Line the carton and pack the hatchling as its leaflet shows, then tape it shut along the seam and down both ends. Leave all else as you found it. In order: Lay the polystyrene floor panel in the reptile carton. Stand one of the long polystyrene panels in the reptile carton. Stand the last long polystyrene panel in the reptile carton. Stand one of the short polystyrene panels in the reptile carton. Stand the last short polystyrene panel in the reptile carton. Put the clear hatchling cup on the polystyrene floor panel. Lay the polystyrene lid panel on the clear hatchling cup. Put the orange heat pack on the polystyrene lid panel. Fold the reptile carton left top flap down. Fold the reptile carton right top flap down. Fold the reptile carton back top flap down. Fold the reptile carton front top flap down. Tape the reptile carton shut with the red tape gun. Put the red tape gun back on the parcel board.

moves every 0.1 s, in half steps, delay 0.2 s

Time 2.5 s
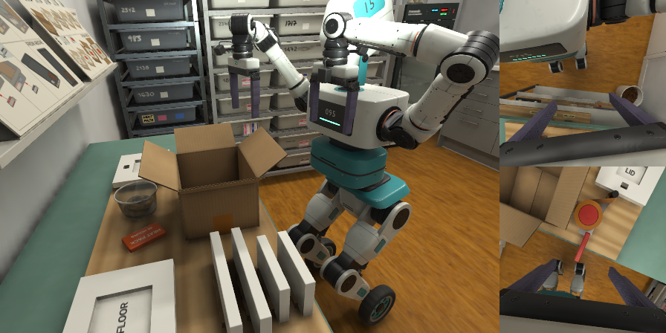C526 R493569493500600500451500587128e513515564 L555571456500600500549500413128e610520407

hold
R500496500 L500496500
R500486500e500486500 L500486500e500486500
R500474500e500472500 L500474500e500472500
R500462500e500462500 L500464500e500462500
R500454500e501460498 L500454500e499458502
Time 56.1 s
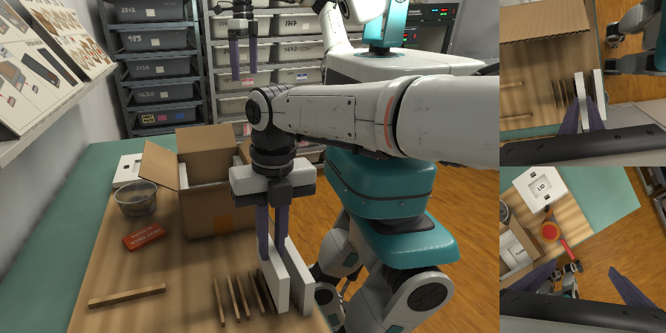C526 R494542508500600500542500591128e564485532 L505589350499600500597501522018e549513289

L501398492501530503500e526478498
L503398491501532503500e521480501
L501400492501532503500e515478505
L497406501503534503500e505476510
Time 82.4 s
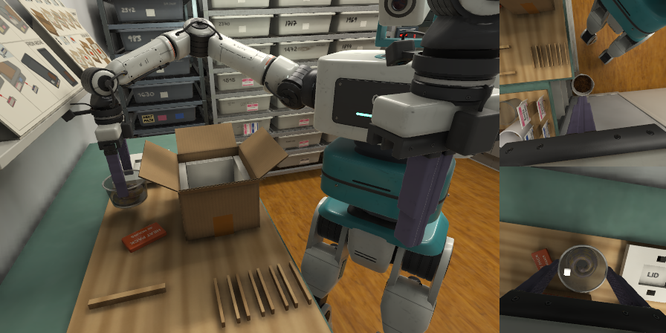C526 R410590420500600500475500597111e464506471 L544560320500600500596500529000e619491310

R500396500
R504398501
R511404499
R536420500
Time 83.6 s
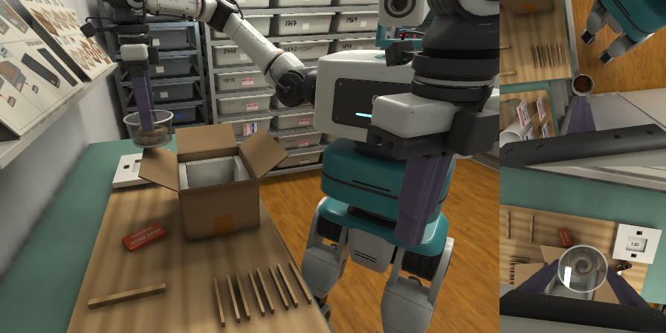C526 R442552420499600500475500597111e481494486 L544560320500600500596500529000e619491310

R601506501e534492524
R593504500e529494521
R578504501e524496517
R544502500
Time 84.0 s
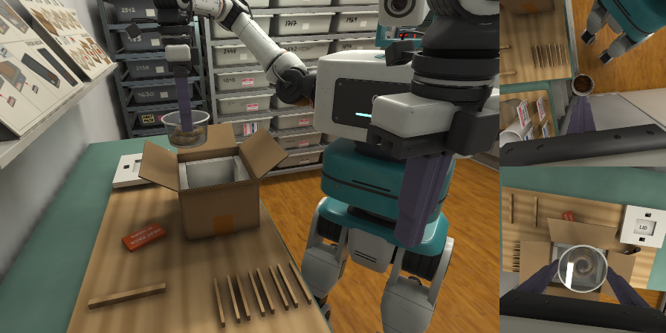C526 R464554420499600500476499597111e489493492 L544560320500600500596500529000e619491310

R515502499
hold
hold
hold
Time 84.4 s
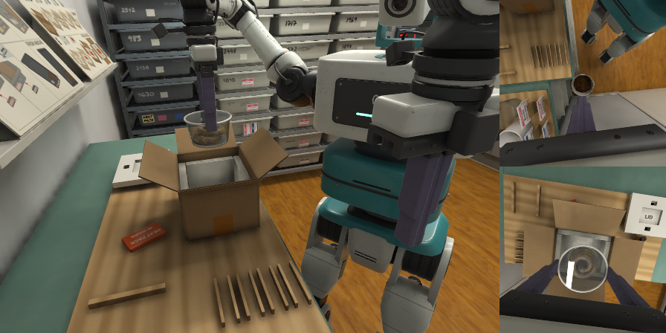C526 R472554421500600500476500597111e490493493 L544560320500600500596500529000e619491310

R501528496
R502558494
R501576496
R503578497e482520502
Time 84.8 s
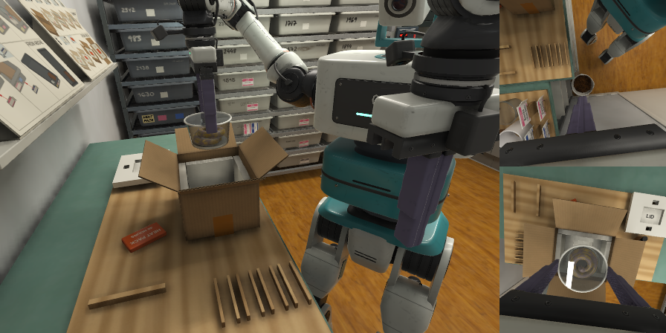C526 R472558420500600500476500597111e488494493 L544560320500600500596500529000e619491310

R503576499e484516499
R500574500e482516498
R500574500e479516495
R500572500e479516493
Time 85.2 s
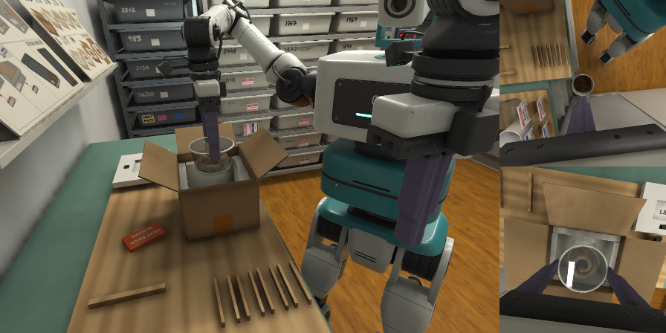C526 R472575420500600500476500597111e484499493 L544560320500600500596500529000e619491310

R503570499e478516490
R500568500e477516488
R500552500e480514489
R500536500e486510493
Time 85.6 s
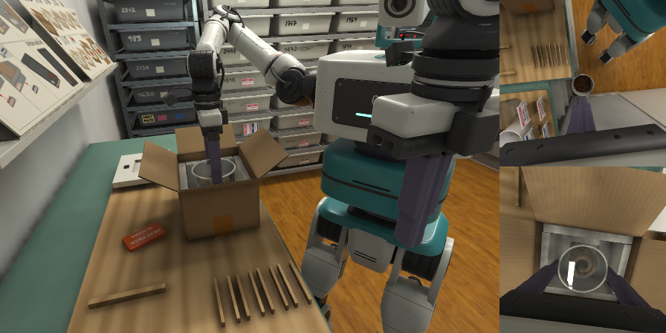C526 R473592419500600500476500597111e479502490 L544560320500600500596500529000e619491310

R500526500e489508494
R500520500500500500513e491506495
R500512500
hold
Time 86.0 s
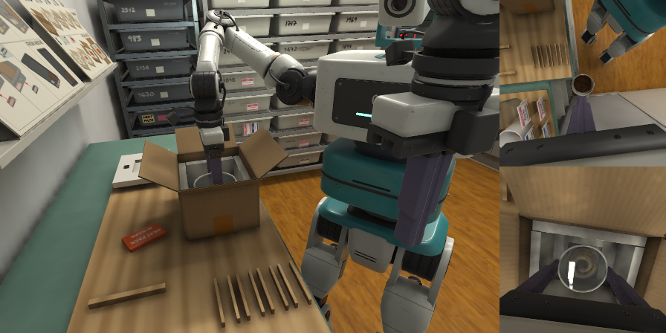C526 R472600420500600500476500597111e476504489 L544560320500600500596500529000e619491310

hold
R500500500
hold
hold
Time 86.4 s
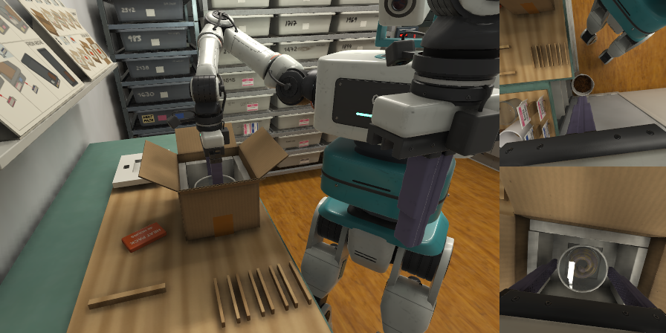C526 R472601419500600500476500597124e476504489 L544560320500600500596500529000e619491310

hold
R500474500
R500446500
R500422500
R500410500
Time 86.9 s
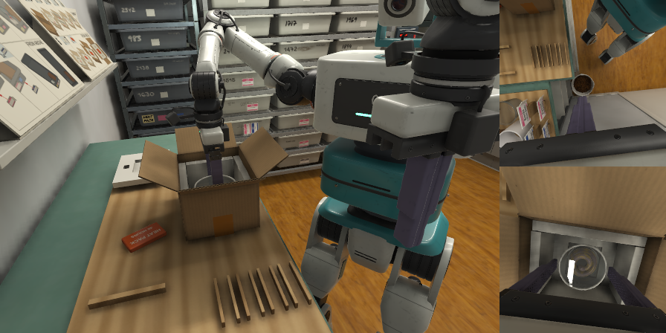C526 R472595420500600500476500597124e478503490 L544560320500600500596500529000e619491310

R495400502500502500500e535476514
R489398509500506500482e537476515
R469414528501516498500e536484519
R449438544501528498500e535492522
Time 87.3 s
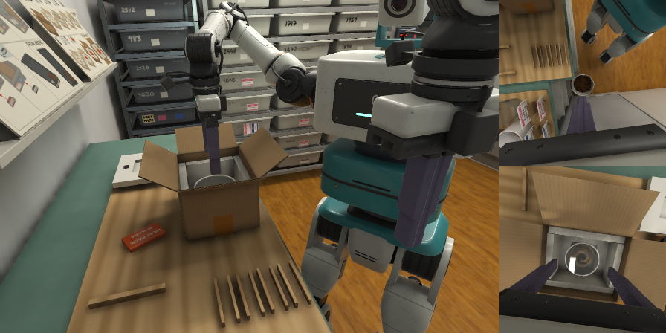C526 R471574420499600500478500598124e486498494 L544560320500600500596500529000e619491310

R437468554501536498500e529498521
R434488558502538501500e524500517
R431498559502538501500e518500510
R429502558502538501500e513498506
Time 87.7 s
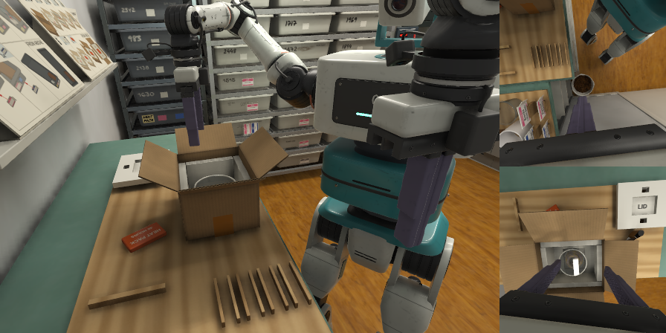C526 R459565431500600499502501600106e493497499 L544560320500600500596500529000e619491310

R429502558502538501500e508496503
R431500559502538501500
R431500559502538501500
R432502557501538503500
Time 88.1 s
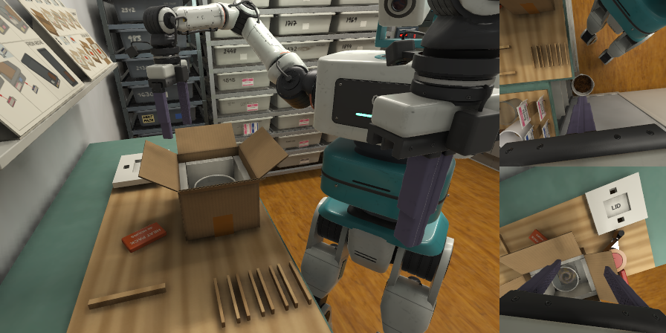C526 R444565444501600499531500595106e494497500 L544560320500600500596500529000e619491310

R432502557501538503500
R432502557502538501500
R434508556502538501500
R438518553502538501500
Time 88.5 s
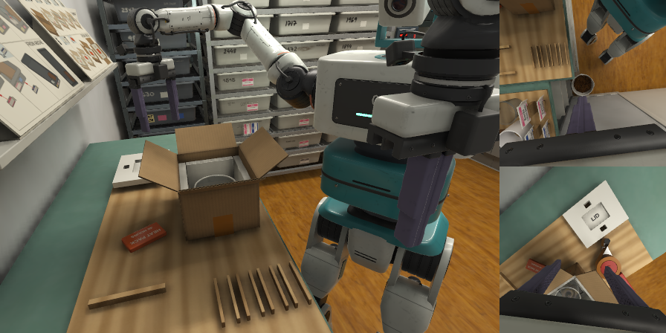C526 R429565457501600499557500582106e491498498 L544560320500600500596500529000e619491310

R443528548501538503500e477504486
R447540543501538503500e477510488
R453552539501538503500
R459564534502538501500
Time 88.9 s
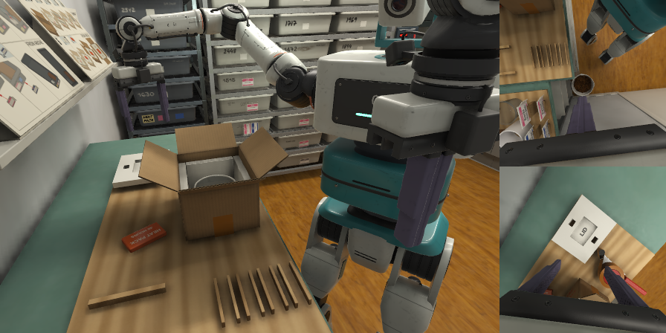C526 R416571468501600499578500562106e486500496 L544560320500600500596500529000e619491310

R459570533502538501500
R462572531501536503500
R467566529501532503500
R473552523502528501500
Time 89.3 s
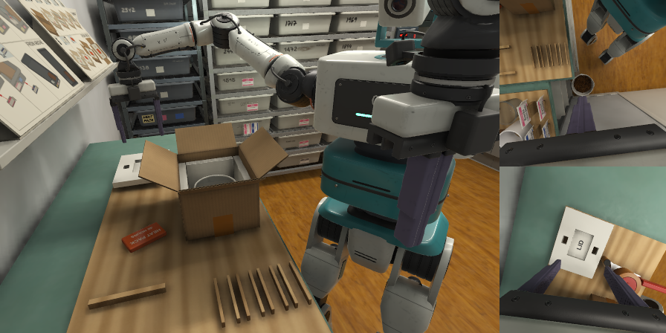C526 R407586475501600500593500538106e479507494 L544560320500600500596500529000e619491310

R483530513500516500500
hold
hold
hold
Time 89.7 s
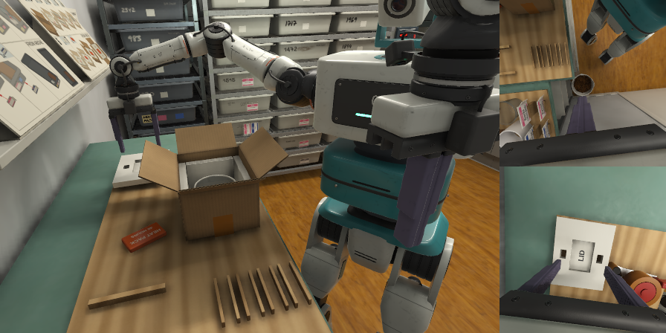C526 R403593478501600500597499525106e475512493 L544560320500600500596500529000e619491310

hold
hold
R496530505
R492560510
R492574510
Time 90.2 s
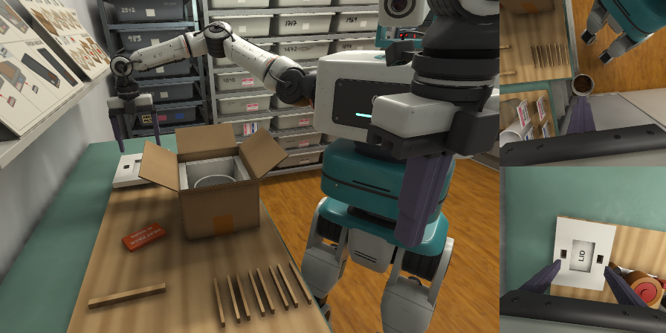C526 R403594478500600500597500525106e475513493 L544560320500600500596500529000e619491310

R496570507
R497554503501500503500
R499538502
R500520500
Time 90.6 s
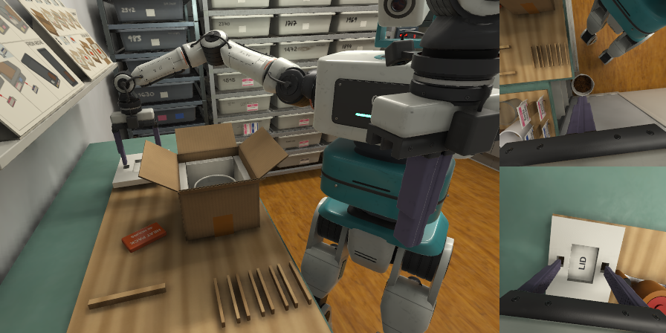C526 R402609480501600500597499525106e472519493 L544560320500600500596500529000e619491310

hold
hold
R500498500500500500485
hold
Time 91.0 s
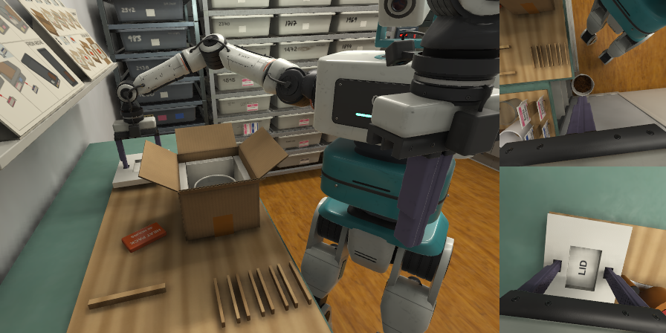C526 R402613480500600500597500525106e472520493 L544560320500600500596500529000e619491310

R500500500
hold
hold
hold
hold
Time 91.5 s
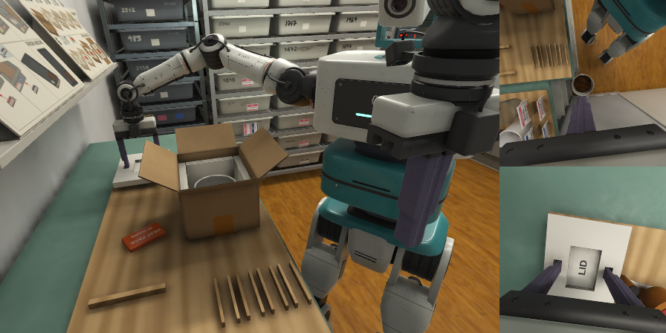C526 R402613480500600500597500525096e472520493 L544560320500600500596500529000e619491310

R500500500500500500494
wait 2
R500470500
R500440500
R502420501
R502416501
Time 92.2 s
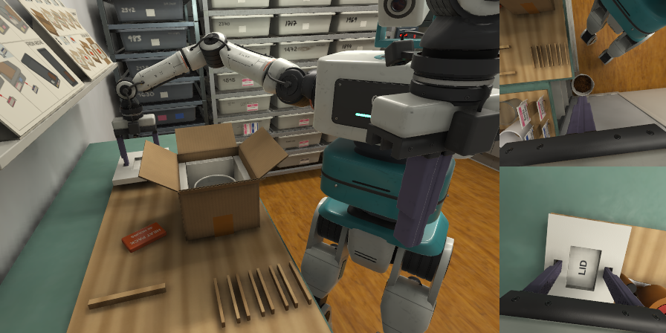C526 R402606480500600500597500525095e473517493 L544560320500600500596500529000e619491310

R504406501
R507398504
R511394506
R515396501
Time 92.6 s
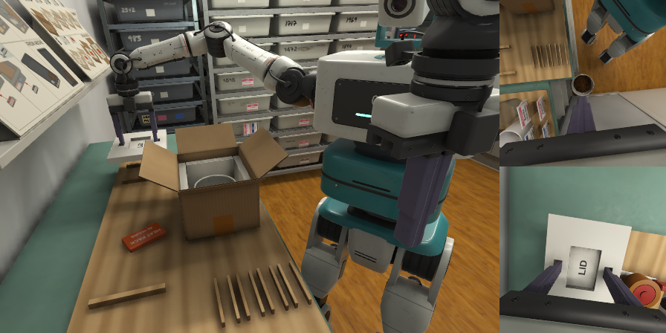C526 R403586481499600500597501525095e477509493 L544560320500600500596500529000e619491310

R527406482
R541420461
R555448439
R563478422
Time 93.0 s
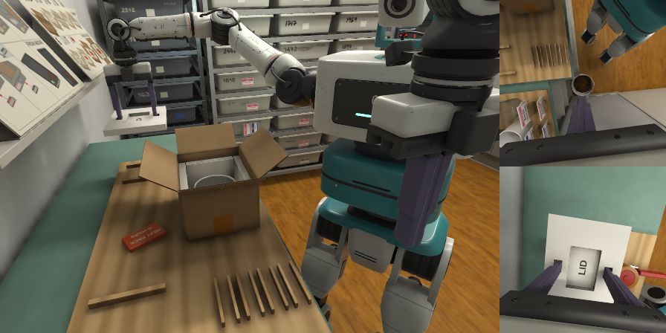C526 R409565477499600500597501525095e483500493 L544560320500600500596500529000e619491310

R565496415499502497500
R563502414
R566506413e522472493
R566506413
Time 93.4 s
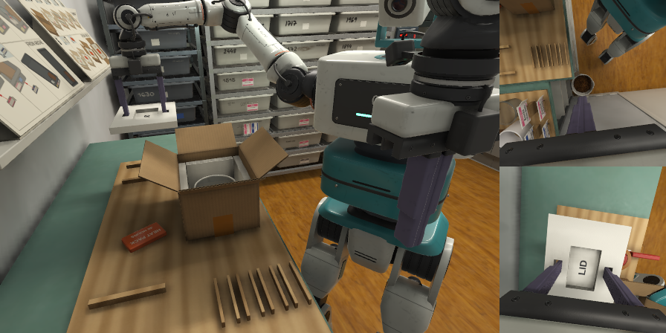C526 R423562459500600501597500525095e490493493 L544560320500600500596500529000e619491310

R567506411e506490496
R564506412e494504498
R564504412498500499500e491496489
R567506411e484498484
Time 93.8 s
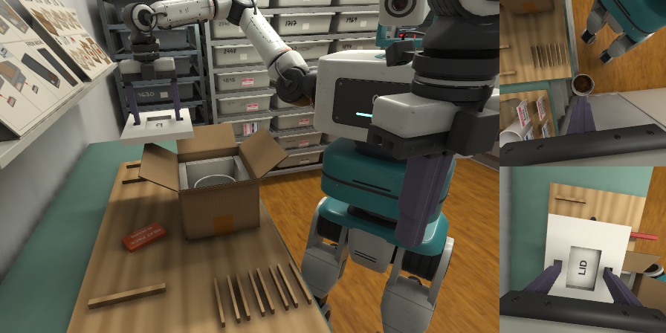C526 R437563440500600501597500525095e492490491 L544561320500600500596500529000e619491310

R567506411e477502481
R563504414
R560504419e476492466
R552504429e472500469
